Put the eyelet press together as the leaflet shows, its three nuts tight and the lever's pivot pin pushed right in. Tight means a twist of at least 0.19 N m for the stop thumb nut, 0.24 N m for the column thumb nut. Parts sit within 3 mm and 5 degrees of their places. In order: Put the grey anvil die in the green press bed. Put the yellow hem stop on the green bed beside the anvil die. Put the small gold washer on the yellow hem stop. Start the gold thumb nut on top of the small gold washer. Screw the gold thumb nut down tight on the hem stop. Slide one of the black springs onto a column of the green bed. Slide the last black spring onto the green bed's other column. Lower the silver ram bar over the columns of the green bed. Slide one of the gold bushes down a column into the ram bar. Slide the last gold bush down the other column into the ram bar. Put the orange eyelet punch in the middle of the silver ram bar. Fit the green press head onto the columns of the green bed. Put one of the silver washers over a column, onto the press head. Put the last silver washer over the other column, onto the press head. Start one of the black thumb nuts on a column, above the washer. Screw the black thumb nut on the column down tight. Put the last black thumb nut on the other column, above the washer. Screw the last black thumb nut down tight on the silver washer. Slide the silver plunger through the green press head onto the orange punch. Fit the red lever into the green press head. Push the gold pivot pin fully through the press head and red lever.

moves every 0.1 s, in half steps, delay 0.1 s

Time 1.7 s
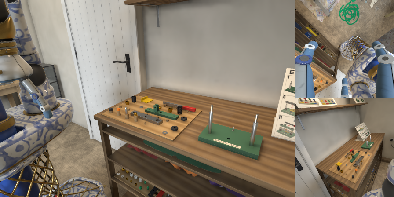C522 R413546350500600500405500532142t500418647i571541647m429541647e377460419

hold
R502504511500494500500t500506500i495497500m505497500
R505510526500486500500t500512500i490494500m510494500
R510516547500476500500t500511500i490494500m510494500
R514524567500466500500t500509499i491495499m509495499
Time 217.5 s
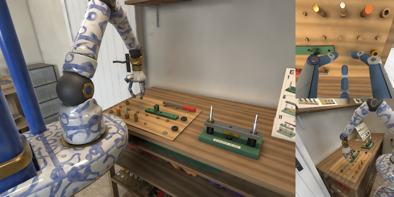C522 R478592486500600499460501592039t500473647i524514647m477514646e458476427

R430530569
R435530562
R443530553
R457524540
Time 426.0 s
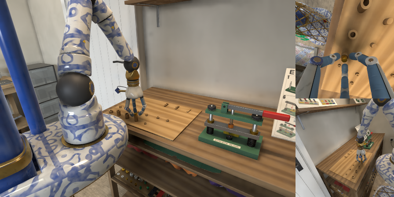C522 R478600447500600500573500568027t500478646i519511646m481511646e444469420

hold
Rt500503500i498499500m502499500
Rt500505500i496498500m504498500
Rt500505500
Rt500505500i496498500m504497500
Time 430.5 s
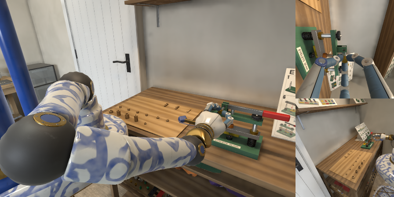C522 R560574385560501580541414471010t500488646i511506646m489506646e462536295

R500498500500500498500
hold
hold
R500500502
R501502504
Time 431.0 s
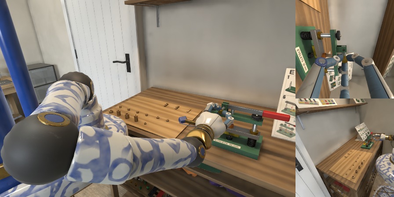C522 R560574385560500580540413470010t500488646i511506646m489506646e462536295

R504502509
R504502509e513500505
R504502509e510496502
R504504511e510498502
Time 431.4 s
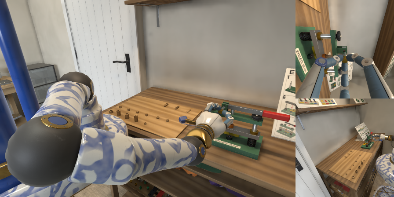C522 R560574386560500580540413470010t500488646i511506646m489506646e463537295

R504504509i481487487m519487487e510496502
R505502507e511498504
R505500507e511496504
R505500507e513490505
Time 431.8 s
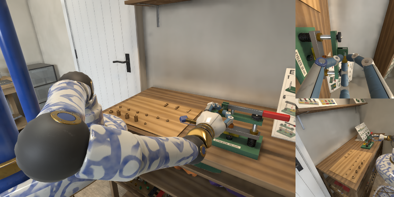C522 R561575388560500580540413470010t500487646i511506646m489506646e466536296

R503500507e511490504
R503500505e509492504
R505498505e509492504
R505498507e511486504
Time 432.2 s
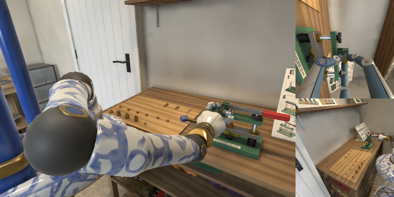C522 R562575390560500580540413470010t500487646i511506646m489506646e469534297

R505500507e511488504
R505500507e515490507
R507500508e515490507
R507500508e515490507
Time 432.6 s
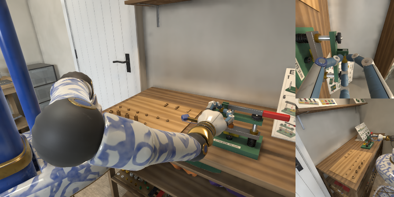C522 R563575391560500580540413470010t500487646i511506646m489506646e472531299

R506500510e515492507
R506500510e515492507
R506500510e513490507
R506500510e516490510
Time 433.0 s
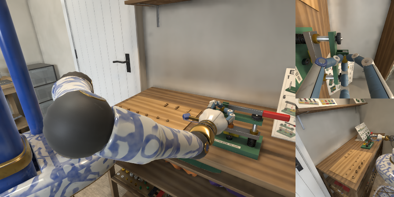C522 R565575393560500580540413470010t500487646i511506646m489506646e474530300

R506498510e514488509
R504500509e514488509
R505500507e514490509
R505500507e514490509
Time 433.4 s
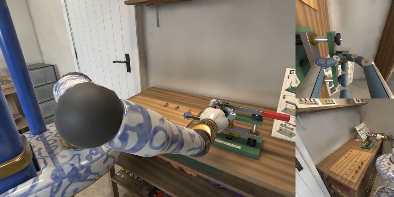C522 R566575395560500580540413470010t500487646i511506646m489506646e478527302

R505500507e512490509
R503500507e509494506
R500500500e497504497
hold
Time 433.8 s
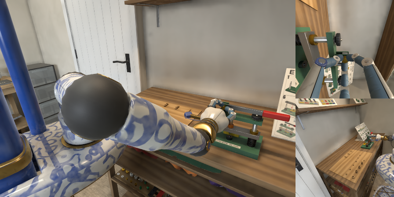C522 R567575395560500580540413470010t500488646i511506646m489506646e480525303

hold
hold
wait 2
R500500502t500509496i489492494m511493494
Rt500501500i499499500m501499500
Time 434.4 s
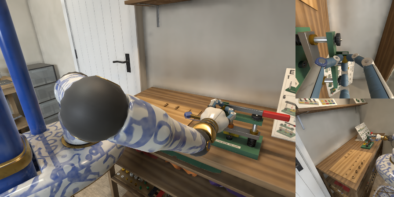C522 R567575395560500580540413470010t500488646i511506646m489506646e479526303

Rt500499500i501500500m499500500
Rt500499499i501501499m499500499
Rt500498499i501501499m499501499
Rt500497500i502501500m498501500
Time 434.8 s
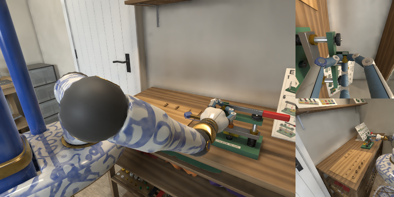C522 R566575395560500580540413470014t500486646i513508646m487507646e479526303

Rt500493500i505502500m495503500
Rt500493501i506503501
Rt500493501
Ri502501501m499501501
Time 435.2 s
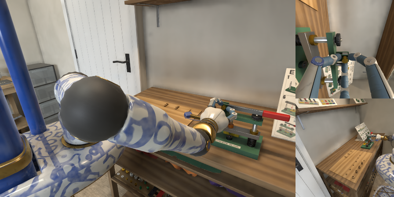C522 R566575395560500580540413470025t500480646i518510646m483510646e479526303

hold
Ri499500500
R497500497
R492500490
R489500485
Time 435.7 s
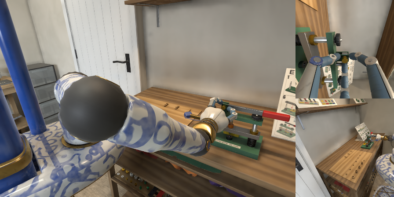C522 R566575395560500580540413470027t500477647i518511647m482510647e478525303

R487500485t500501500
R490500488t500502500
R495498493t500503500
hold
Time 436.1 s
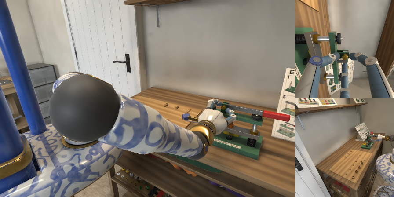C522 R564575392560500580540413470027t500478647i518511647m482510647e476524302

Rt500501500
hold
Rt500505500i495497500m505497500
hold
Rt500505500i495497500m505497500
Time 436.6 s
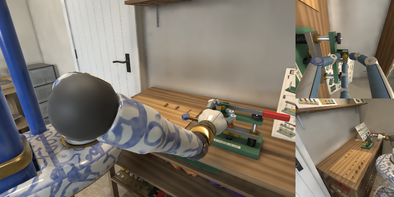C522 R564575392560500580540413470024t500480647i517510647m483510647e476524302

Rt500505500i495497500m505497500
Rt500505500i495497500m505497500
Rt500502499i498499499m502499499
Rt500508496i490494494m510494494
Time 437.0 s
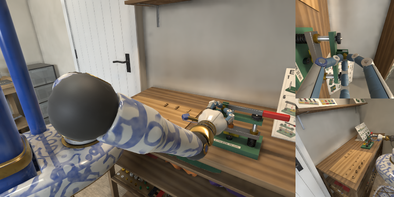C522 R564575392560500580540413470008t500488647i510506647m490506647e476524302

Rt500502500i498499500m502499500
Rt500505498i492495496m507496496
Rt500509495i487493492m513493492
R502500500t500499501i501501501m499501501
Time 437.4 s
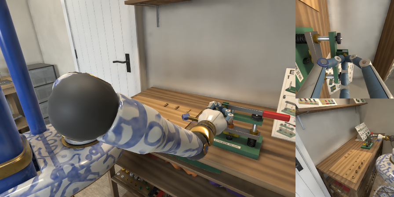C522 R564575392560500580540413470000t500492645i506503645m494503645e476524302

R503502503
R505502505
R505500505
R503500505
R503500505
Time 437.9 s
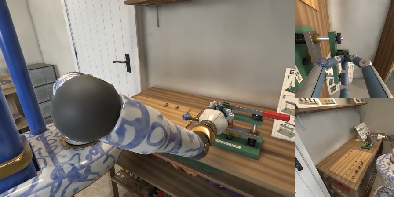C522 R565575393560500580540413470003t500490647i508505647m492504646e477525302

R503500505i501500500
R505500507
R500500500
hold
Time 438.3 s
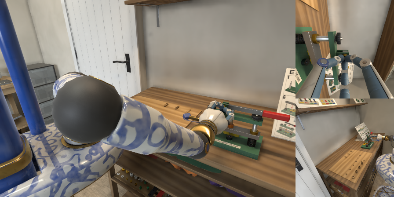C522 R565575393560500580540413470003t500490647i507504646m492505647e477525302

hold
Ri501500501
hold
hold
R490500488t500499500i502501501m499501500
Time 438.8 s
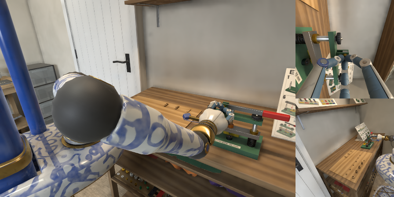C522 R565575393560500580540413470003t500490647i508505647m492505647e477525302

R478500471t500494500i508504500m494503500
R465500455t500488500i511506500m489506500
R458498446t500489500i510506500m490506500e459472491
R463500453i506504500m493504500e466470495
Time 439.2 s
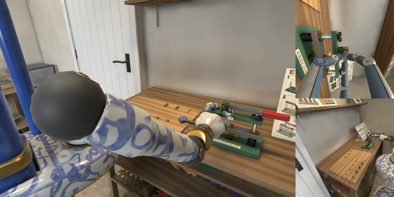C522 R558575384560500580540413470024t500480647i517510647m484509646e469521300

R475500466e476482497
R488500481
hold
hold
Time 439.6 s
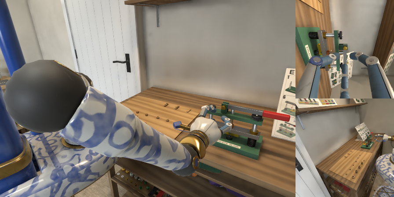C522 R554575379560500580540413470030t500477647i520512647m480511646e466519299

hold
hold
hold
hold
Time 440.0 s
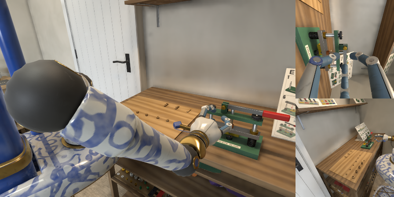C522 R554575379560500580540413470030t500477647i520512647m480511646e466519299

hold
hold
hold
hold
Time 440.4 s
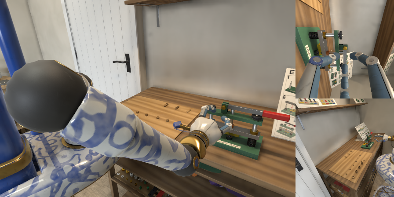C522 R554575379560500580540413470030t500477647i520512647m480511646e466519299

done
